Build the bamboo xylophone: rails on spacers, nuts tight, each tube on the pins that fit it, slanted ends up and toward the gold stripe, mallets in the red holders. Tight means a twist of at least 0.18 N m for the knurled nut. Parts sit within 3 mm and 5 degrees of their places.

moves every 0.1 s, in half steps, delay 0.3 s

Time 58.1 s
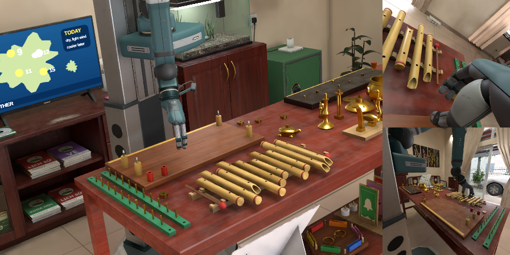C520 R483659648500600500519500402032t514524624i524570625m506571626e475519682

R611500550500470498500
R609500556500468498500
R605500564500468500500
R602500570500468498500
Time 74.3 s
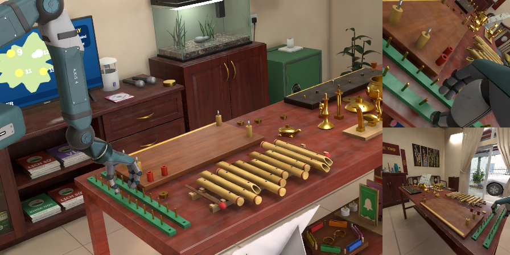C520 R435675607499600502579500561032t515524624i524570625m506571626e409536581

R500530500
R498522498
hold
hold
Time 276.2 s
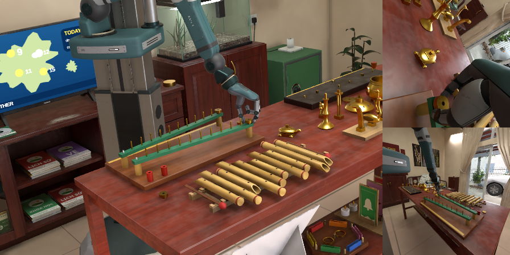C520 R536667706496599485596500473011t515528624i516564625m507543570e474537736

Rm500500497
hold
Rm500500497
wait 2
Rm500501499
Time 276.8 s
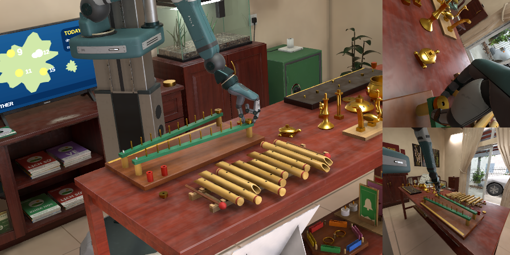C520 R536667706496599485596500474011t515527625i515563625m507544565e474537736

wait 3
Rt500508498i501492498m500500501
Rt500498500i500502500m500500502
Rt500495500i501505500m500500503
Rt495497500i505503500
Rt489501500i511500500m500500502
Rt485505500i514495500m500500502
Rt487507500i511493500
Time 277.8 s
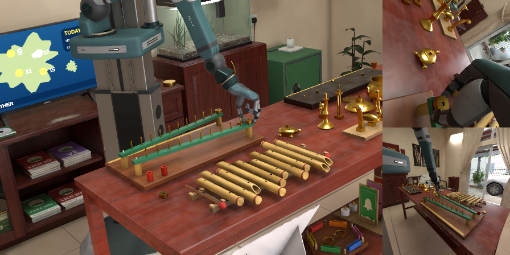C520 R537667706496599485596500474016t514524625i516567625m507544566e474537736

Rt495509500i504492499m500500502
Rt504511499i497490498
Rt510513499i493488497
Rt511507500m500500501
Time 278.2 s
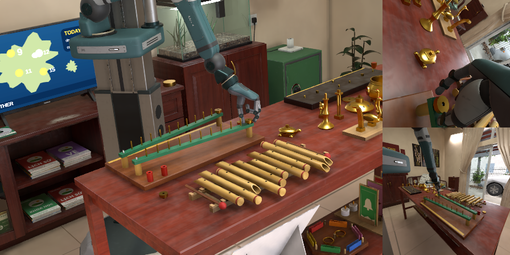C520 R537667706496599485596500474010t498529625i531562625m507544568e474537736

Ri495492498
Rt511507499i495493497
Rt512507499i495493497
Rt513507498i494493496
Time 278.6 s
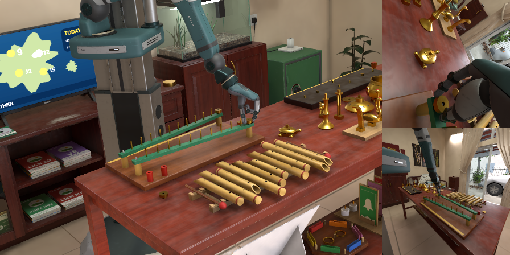C520 R537667706496599486596500473003t501533625i528557625m507544569e474537736

Rt515508498i494493496
Rt516508498i494493497m500500501
Rt517510498i495492497
Ri495491497
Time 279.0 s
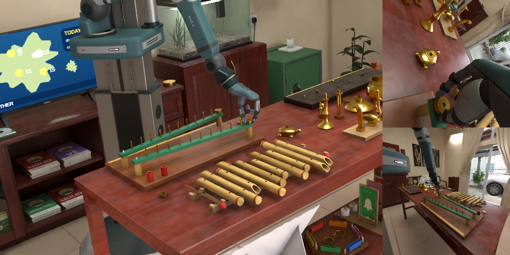C520 R537668707496599486597500474005t500532624i524559625m507544570e474537736

Rt514499501i495503500
Rt514497501i496505500
Rt506496500i499507500
Rt499497500i502504500
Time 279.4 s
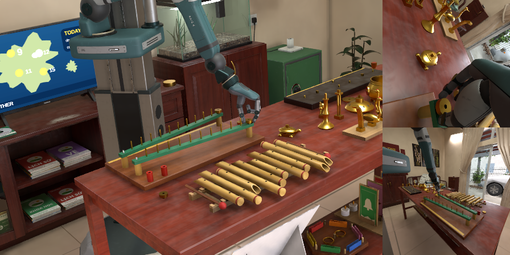C520 R537668708496599486597500474011t509527625i517561625m507544570e474537737

Rt492500500i509501500
Rt486504500i513496500
Rt486508500i513493500
Rt492508500i507492500
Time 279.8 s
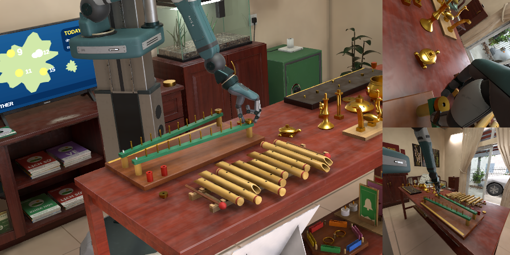C520 R537667706496599486596500474018t513523625i517568625m507544570e474537736

Rt501510500i500491499
Rt508512499i494488497
Rt510512499i493488497
Rt511507500i495492498
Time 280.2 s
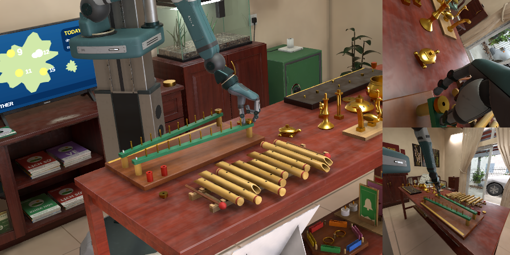C520 R537667706496599485596500473005t499532625i531559625m507544570e474537736

Rt511507499i495493497
Rt512507499i495493496
Rt513507498i494493496
Rt514508498i494493496
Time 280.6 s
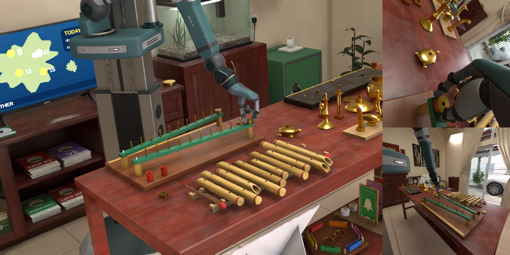C520 R537667706496599486596500473003t501533625i527557626m507544570e474536736

Rt515508498i493493497
Rt516509498i494493497
Rt517510498i495492497
hold
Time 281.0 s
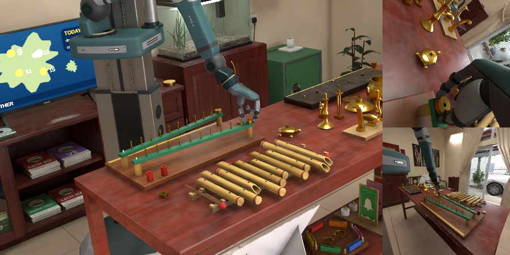C520 R537668707496599486597500474007t501530623i522560625m507544570e474537736

Rt511509499i498494498
Rt504501500i499502500
Rt503495500i499507500
hold
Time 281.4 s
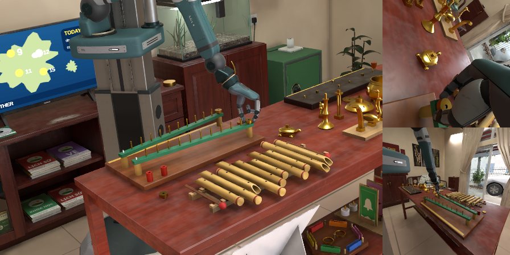C520 R537668707496599486597500474010t512528624i517561625m507544570e474537736

hold
hold
hold
hold
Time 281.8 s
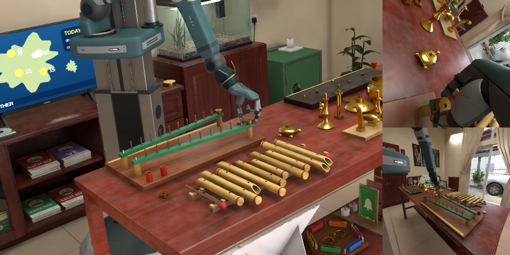C520 R537667706496599486596500474018t515523625i516568625m507544570e474537736

Rt500501500i499501500m500500502
Ri499502500m499499504
hold
Rt500498500i500503500
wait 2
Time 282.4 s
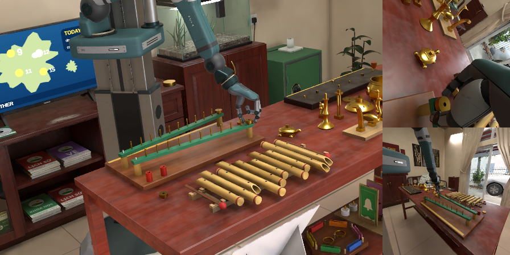C520 R536667706496599485596500473018t515524624i515570625m506543574e474537736

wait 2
R500490500
R500478500
R500458500
R500446506t500498500i500501500
R500450534502498500500
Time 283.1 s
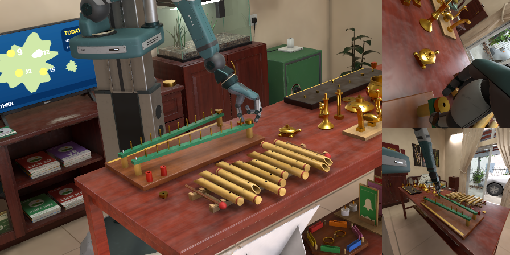C520 R537665706496599485596500474021t515522624i515572625m506543574e473535736

R500466566506496498500
R497484590508496498500
R494494600510496499500
R490500606510494499500
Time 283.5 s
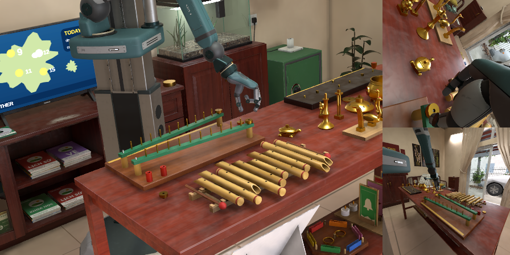C520 R537656713497599487597500475023t515520624i515573625m506543574e471526740

R488502605510494497500
R484514603510494499500
R483528597510496499500
R484554579508496498500
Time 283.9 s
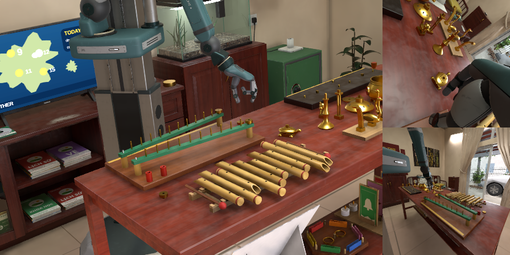C520 R535656733499600494598499479023t515520624i515573625m506543574e472522750

R487576555506496500500
R492580532504498500500
R497568514
R500548504
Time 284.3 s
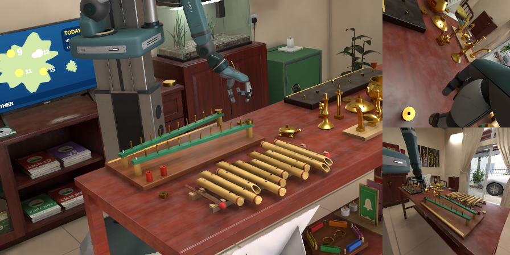C520 R531666749500600499598500481023t515520624i515573625m506543574e478529757

R500530502
R498514502
R500504500
hold
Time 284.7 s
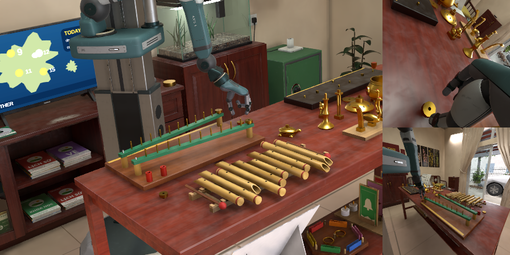C520 R531676751500600500598500482023t515520624i515573625m506543574e481537757

hold
R500506500
R500516500
R498528500
R498534500
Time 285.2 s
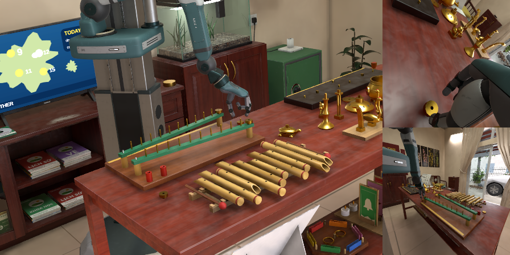C520 R531678751500600500598500482023t515520624i515573625m506543574e482539757

R500530500
R500524500
hold
hold
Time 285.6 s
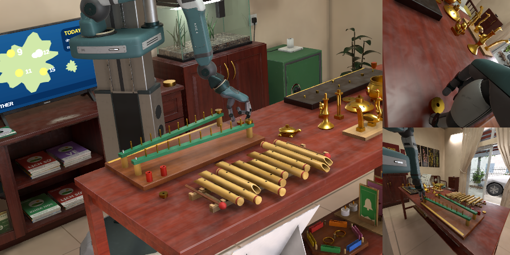C520 R531684751500600500598500482023t515520624i515573625m506543574e483545756

hold
R498500500t501506500i500496500
hold
hold
Rt500505500i500496500
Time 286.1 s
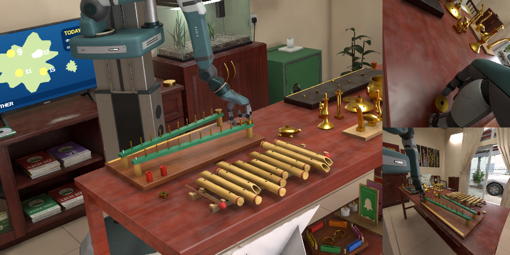C520 R531685751500600500598500482022t515521624i515572625m506543574e483547756

hold
Rt500504500i500496500
Rt500502500i500499500
Rt500506499i500495499m500500498
Rt501509497i501491497m500500497
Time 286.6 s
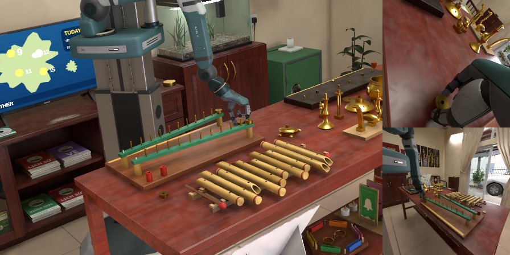C520 R531685751500600500598500482013t515527625i515568625m506543574e483547756

Rt500510497i501490497m500500497
Rt500510497i501489497m500500497
Ri501490498m500500497
Rm500500497
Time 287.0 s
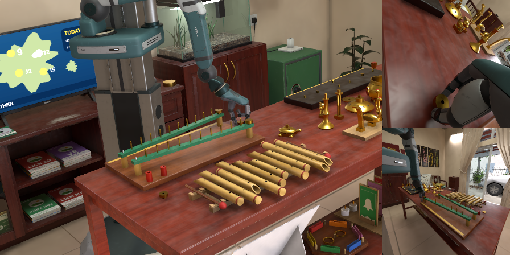C520 R531685751500600500598500482011t516529624i515567625m506543572e483547756

Rm500500497
hold
R500494500m500500497
R500484500
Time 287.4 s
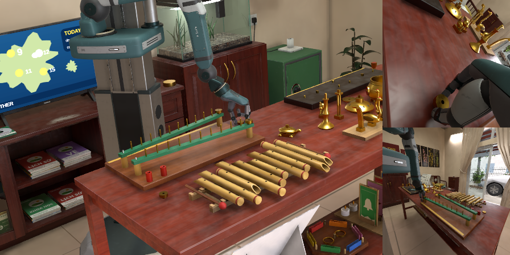C520 R531685751500600500598500482011t516529624i515567625m506544568e483547756

R500466500m500500497
R500446500
R498424496500502500500
R497404490m500501499
